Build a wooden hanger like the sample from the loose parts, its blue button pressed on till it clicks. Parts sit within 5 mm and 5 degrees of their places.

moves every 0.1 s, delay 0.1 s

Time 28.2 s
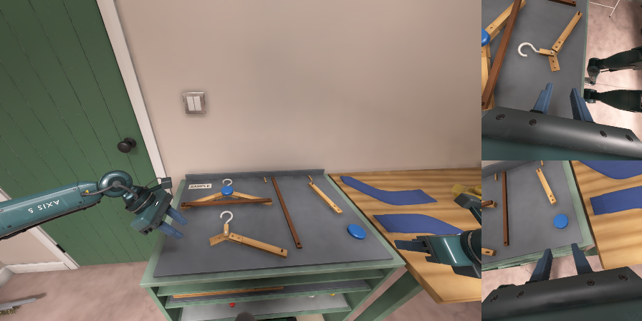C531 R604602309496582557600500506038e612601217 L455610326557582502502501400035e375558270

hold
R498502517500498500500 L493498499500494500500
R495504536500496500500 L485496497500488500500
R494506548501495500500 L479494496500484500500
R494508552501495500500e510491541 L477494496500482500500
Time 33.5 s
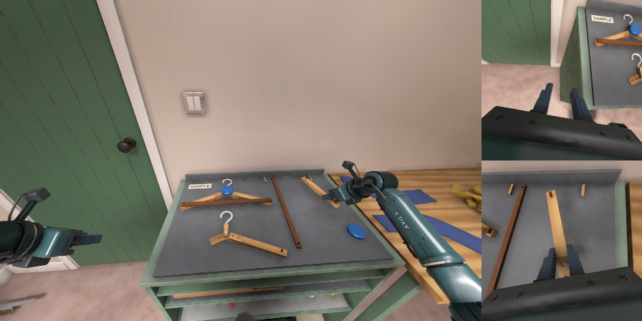C531 R582620369473580554589500546021e604598268 L400602314506582557599500489035e368540216

R455495482500481500500e494505501
R455496482500481500500
R456496482500480500500
R456496482500480500500
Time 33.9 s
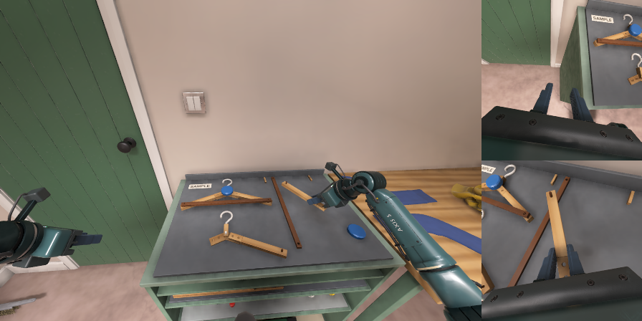C531 R563618361459580544573499569021e602599268 L400602314506582557599500489035e368540216

R456496482499481501500
R456498482499481501500
R456498482500481500500e486504509
R456499481500481500500e484504509
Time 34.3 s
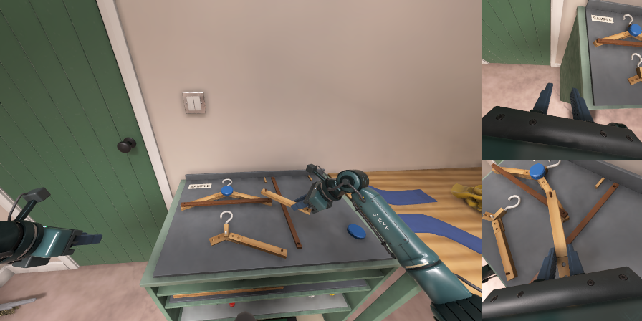C531 R542617352448580529547499588021e597600272 L400602314506582557599500489035e368540216

R456500481500481500500e483503510
R457501482500481500500e483502511
R457501482500481500500e482502512
R458502481500481500500e481502512
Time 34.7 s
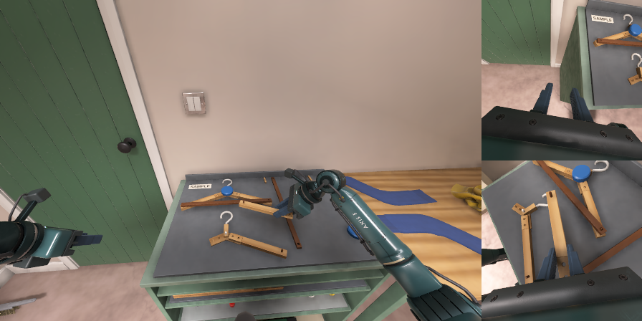C531 R526617345442580515525499597021e590601277 L400603314506582557599500489035e368540216

R458503481500481500500
R458504481499481500500
R457504481499481500500
R458504481500481500500
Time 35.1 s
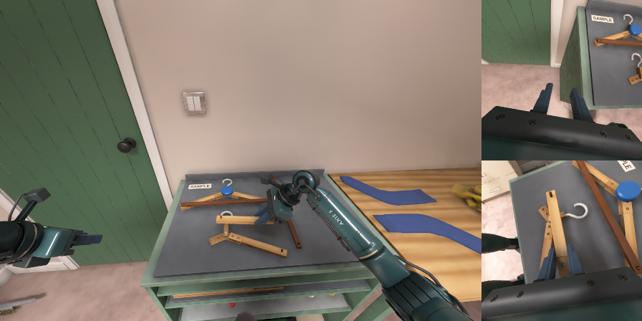C531 R508619337441580498496500600021e581601282 L400602314506582557599500489035e368540216

R459504481500481501500
R459505481500481501500e469499510
R460507482500482500500e468499509
R467512485500486500500
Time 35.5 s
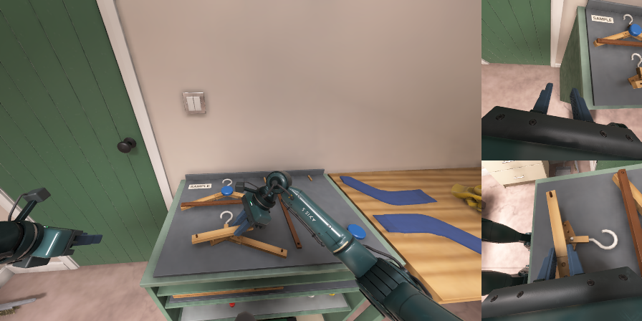C531 R488621328444580480466500594021e568600287 L400602314506582557599500489035e368540216

R477514489500489500500
R488510494
hold
hold
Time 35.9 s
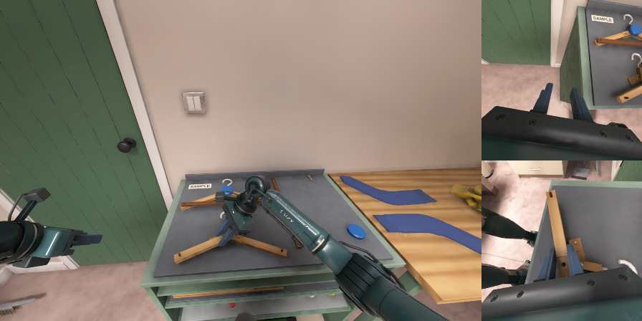C531 R482625325446580474457500590021e563600288 L400602314506582557599500489035e368540216

hold
hold
hold
R492501502
R482501504500499500500
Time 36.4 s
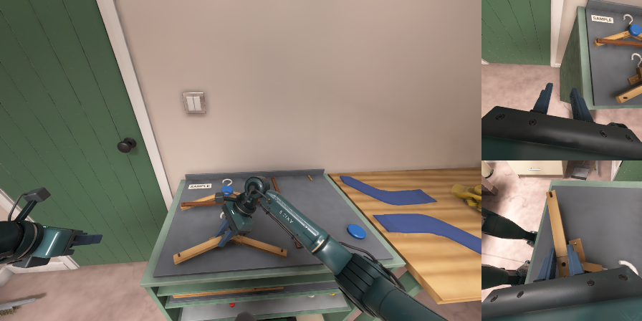C531 R482625325446580475457500590021e562600288 L400602314506582557599500489035e368540216

R475502506
R475503506
R481505505500500501500
R489507503
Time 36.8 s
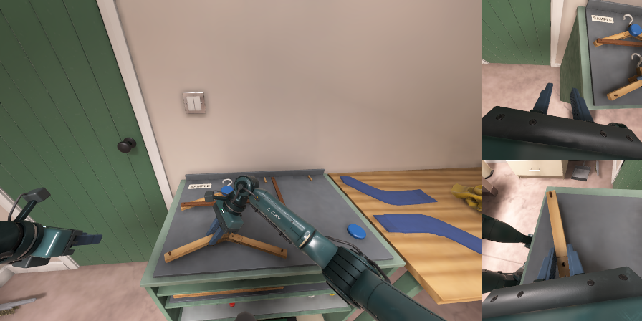C531 R472626327446580474456500590021e554597291 L400602314506582557599500489035e368540216

R495508501
R499507500
R500506500
R500506500
